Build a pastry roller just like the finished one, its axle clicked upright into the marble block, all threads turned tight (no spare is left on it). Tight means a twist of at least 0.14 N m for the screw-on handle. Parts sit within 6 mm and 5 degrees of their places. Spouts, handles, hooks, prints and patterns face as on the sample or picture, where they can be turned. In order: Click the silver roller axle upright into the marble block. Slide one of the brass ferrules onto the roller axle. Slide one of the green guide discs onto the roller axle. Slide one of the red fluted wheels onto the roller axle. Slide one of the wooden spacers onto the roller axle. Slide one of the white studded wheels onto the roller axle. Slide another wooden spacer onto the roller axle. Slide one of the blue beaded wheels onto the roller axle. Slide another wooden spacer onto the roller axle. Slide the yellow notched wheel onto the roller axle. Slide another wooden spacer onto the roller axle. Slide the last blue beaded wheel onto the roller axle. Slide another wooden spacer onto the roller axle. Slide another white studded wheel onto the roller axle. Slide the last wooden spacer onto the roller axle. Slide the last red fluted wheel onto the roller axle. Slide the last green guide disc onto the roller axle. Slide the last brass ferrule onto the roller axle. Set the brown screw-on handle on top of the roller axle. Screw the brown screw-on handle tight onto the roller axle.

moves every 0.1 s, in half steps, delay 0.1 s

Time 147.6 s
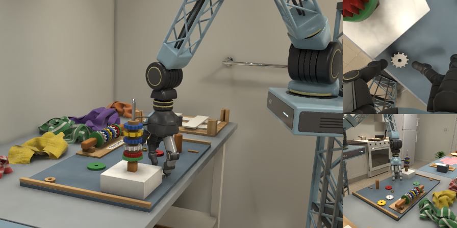C512 R495604541500600500455500589062t500456668i530625657m500541670r470624657e550439505

R500512500t500504494m500496494
R498522500t500505492m500495492
R498524500m500495492
R500518500t500502496m500496495
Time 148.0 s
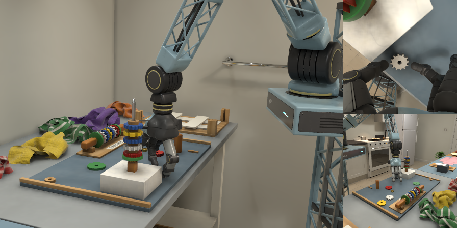C512 R495607541500600500455500589053t500461663i530625657m500537664r470624657e548440505

R502512500t500501498m500495497
R502508502t500501498
R500504502t500501498m500496499
R500502500t500502499m500499500
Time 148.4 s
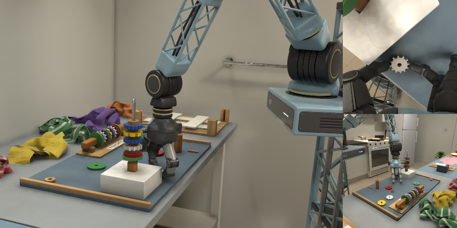C512 R495609541500600500455500589045t500463658i530625657m500532660r470624657e545442505

Rt500503500
Rt500499502m500499500
R500498500t500501502i500498502m500496499r500498502
R500496500t500502501i500494505m500494498r500495505
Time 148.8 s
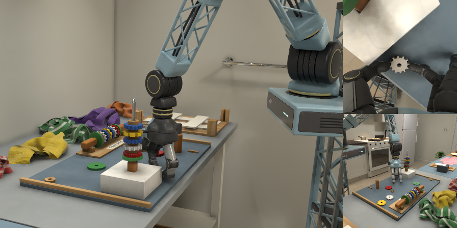C512 R495609541500600500455500589044t500464658i530625657m500532660r470624657e545442506

R500494500i500493506r500493506
R500492502t500503498i500492506r500492506
R500490502i500492506m500496499r500494504
R500484500t500504497i500492506m500495499r500492506
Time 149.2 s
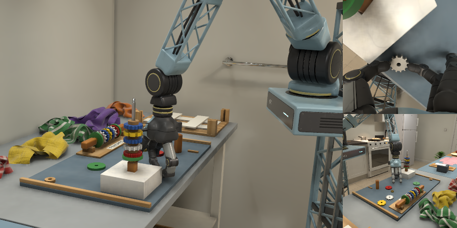C512 R495608541500600500455500589041t500464659i530615664m500529659r470615664e546441506

R500468500i500492505r500492505
R500448500t500504498i500492505m500493498r500492505
R497424496500504500500t500504498i500492505r500492505e558462494
R493404491500508500500i500492505r500492505e571458490
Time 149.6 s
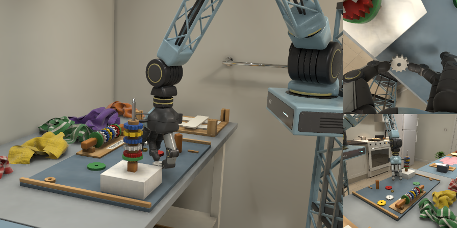C512 R495599541500600500455500589041t500465658i530607670m500529660r470607670e551437506

R488396484500516500500i500492505r500492505e577462487
R483396478500522498500
R478398471502528498500i500496502r500496502
R473398467502532500500
